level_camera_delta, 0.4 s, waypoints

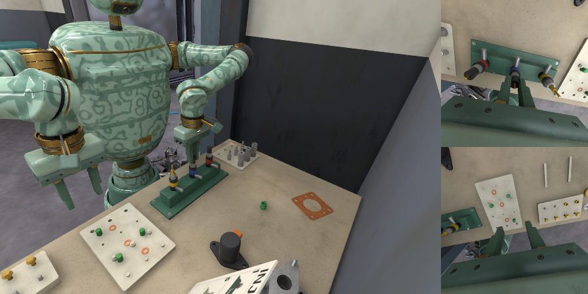R -267 336 329, 0 100 0, -63 0 -78, 45. L -69 407 589, 0 100 0, -63 0 -78, 16. Base. Camera 543, 3 52 85, 100 -6 0

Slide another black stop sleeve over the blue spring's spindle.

R500500500500500500500 L500500500500500500511 B500500500
